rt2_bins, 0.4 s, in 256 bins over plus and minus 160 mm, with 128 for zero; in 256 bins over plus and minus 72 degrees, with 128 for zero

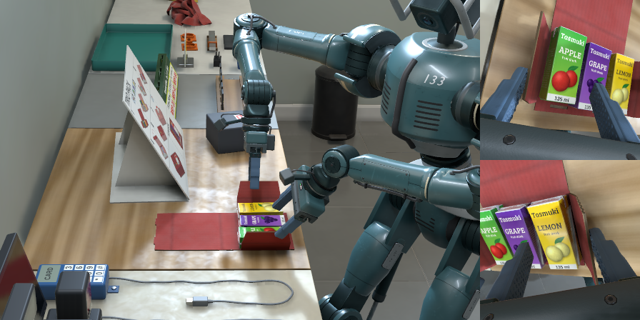R 420 -180 81, 21 28 -94, -51 -78 -35, 61. L 477 -7 84, 28 -53 -80, -50 -79 35, 68. Base. Camera 1419 1136 932, -53 -73 -43, -82 58 3

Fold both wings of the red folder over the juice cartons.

0 137 141 133 147 129 135 114 111 107 135 118 117 133 42 128 128 128
